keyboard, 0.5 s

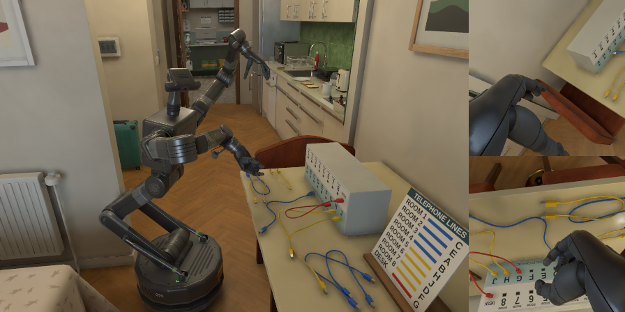R 102 596 1202, 84 16 -52, 5 93 38, 13, tips 15 27 124, 15 67 125, 6 43 74, -10 40 66, -21 39 60. L 108 291 1680, 0 100 0, -96 0 27, 96, tips 15 12 123, 21 -106 124, 4 -106 125, -13 -107 122, -28 -104 102. Base. Camera 1557, -1 40 92, 100 2 0

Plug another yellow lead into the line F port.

R> d5 f5 w8 i22 e24 l7
